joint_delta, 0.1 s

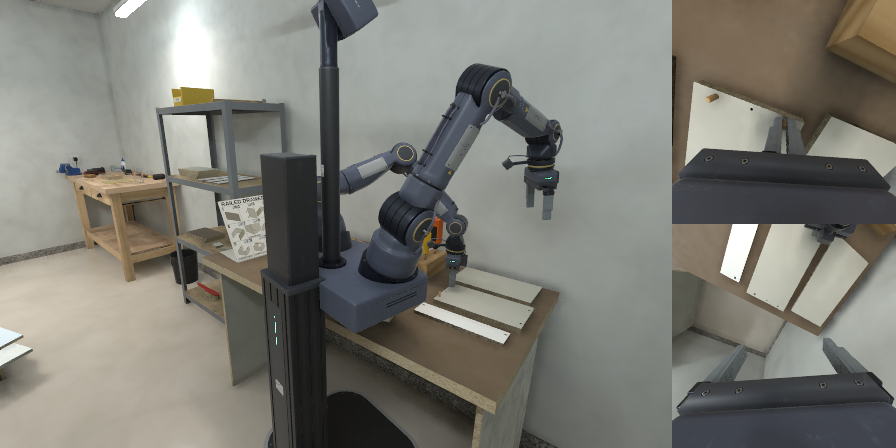R joints -2 19 -10 88 -19 64 43, 497 -328 355, 13 -3 -99, 70 71 7, 110. L joints -23 78 11 78 -45 43 3, 461 -87 34, 0 0 -100, 88 48 0, 6. Torso joints 584. Base. Camera -573 -764 597, 57 77 -27, 80 -60 -1

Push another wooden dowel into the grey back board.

R500499500499500502500500 L502500502499504506496516 B500500500
